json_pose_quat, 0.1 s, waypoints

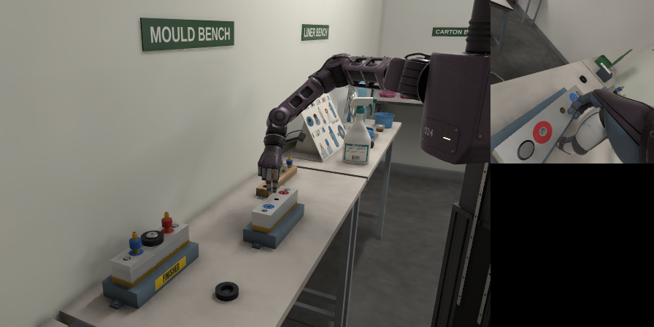R 401 -318 120, 0 0 -100, 45 90 0, 40, tips 13 13 104, 20 66 105, 5 66 105, -8 33 56, -18 33 50. Base. Camera 703 755 559, -19 -93 -32, -98 19 0
{"arm": {"position": [0.401, -0.318, 0.120], "rotation": [0.001, -0.229, -0.974, 0.001], "gripper": 0.040, "thumb": [0.013, 0.013, 0.104], "index": [0.020, 0.066, 0.105], "middle": [0.005, 0.066, 0.105], "ring": [-0.008, 0.033, 0.056], "little": [-0.018, 0.033, 0.050]}, "base": [0.000, 0.000, 0.000]}

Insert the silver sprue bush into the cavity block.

{"arm": {"position": [0.397, -0.331, 0.120], "rotation": [0.001, -0.317, -0.949, 0.001], "thumb": [0.012, 0.013, 0.105], "index": [0.020, 0.066, 0.106], "middle": [0.005, 0.067, 0.106], "little": [-0.018, 0.033, 0.048]}}
